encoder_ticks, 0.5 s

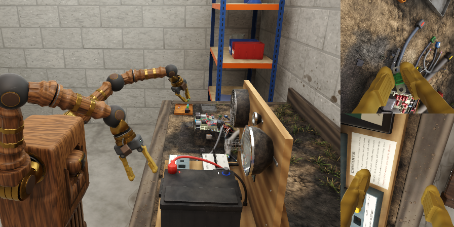R joints 172 11 27 117 -40 -45 144, 427 -157 857, 41 -7 -91, -91 7 -41, 71. L joints 137 52 37 52 -79 -68 -52, 567 639 865, 40 37 -84, 57 62 54, 10. Torso joints 89. Camera 570 -1024 1386, -5 94 -35, 100 6 0
4004,2176,2359,3381,1590,1532,3683,71,3612,2639,2467,2645,1150,1272,1458,10,89

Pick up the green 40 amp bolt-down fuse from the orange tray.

4014,2176,2359,3381,1590,1532,3683,71,3596,2611,2497,2653,1265,1238,1718,0,89
